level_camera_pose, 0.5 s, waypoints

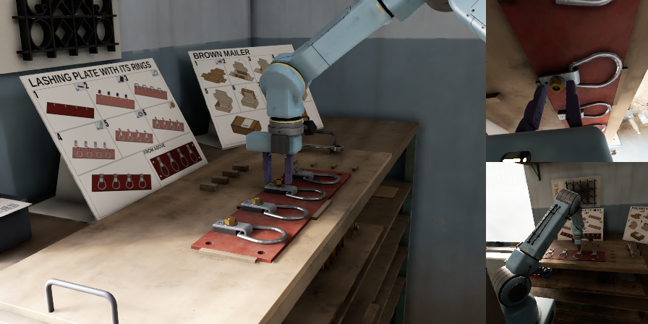R 79 316 1032, 0 100 0, 92 0 -40, 32. Base. Camera 1187, 0 26 96, 100 2 0
R520579508500600500592500460032 B500500500

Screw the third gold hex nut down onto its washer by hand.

R519579511500600500587500549032
